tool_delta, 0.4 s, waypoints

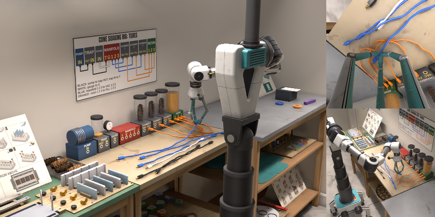R 176 709 2306, 4 99 13, -96 1 28, 1, tips 0 -13 199, 3 1 200, -4 2 196. Base. Camera 1634, 0 26 96, 100 0 0

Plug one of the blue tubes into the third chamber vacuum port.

R487541506490496442501t500498501i499500500m500500503 B500500500
